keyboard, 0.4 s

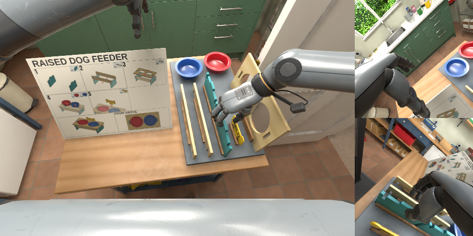R 160 476 268, 0 100 -1, -99 0 -14, 33, tips 17 22 124, 26 72 125, 6 71 125, -13 40 66. L -105 282 480, 0 100 0, 0 0 -100, 96, tips 17 13 122, 29 -106 123, 6 -107 125, -18 -107 121. Base. Head 0 60. Camera 626, 0 86 50, 100 0 0

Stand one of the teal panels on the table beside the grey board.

R> f21 j1 x13 thumb 0 7 0 index 0 -7 0 middle 0 -7 0 ring 0 0 1
